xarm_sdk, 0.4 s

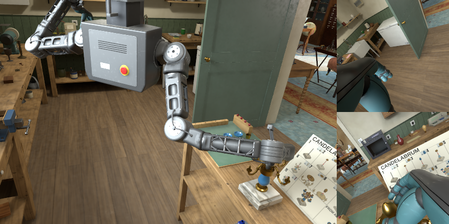R 15 -731 285, 77 38 -51, 39 -92 -10, 37, tips 15 21 124, 24 73 125, 7 73 125, -10 40 66. L 325 501 572, 0 0 -100, -100 0 0, 96, tips 15 12 123, 21 -106 124, 4 -106 125, -13 -107 122. Base. Camera -964 -666 861, 81 36 -46, 43 -90 6
right.set_servo_cartesian([15.4, -730.6, 284.7, -169.1, -58.9, 13.6])
right.set_gripper_position(329)
right.move_thumb(15.1, 20.9, 124.3)
right.move_index(23.9, 73.0, 125.2)
right.move_middle(6.6, 73.0, 125.1)
right.move_ring(-9.9, 39.8, 65.9)
left.set_servo_cartesian([324.8, 500.9, 571.6, 180.0, 0.1, -90.0])
left.set_gripper_position(850)
left.move_thumb(15.0, 12.0, 123.1)
left.move_index(21.1, -105.7, 124.2)
left.move_middle(4.0, -106.2, 125.3)
left.move_ring(-12.6, -106.9, 121.5)
base.move(0.0, 0.0, 0.0)

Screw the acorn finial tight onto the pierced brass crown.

right.set_servo_cartesian([18.3, -729.5, 286.3, -176.0, -30.3, 19.1])
right.set_gripper_position(327)
right.move_thumb(15.0, 21.0, 124.3)
right.move_middle(6.6, 73.2, 124.6)
right.move_ring(-10.0, 39.8, 66.0)
left.set_servo_cartesian([324.8, 501.1, 571.9, 180.0, 0.1, -90.0])
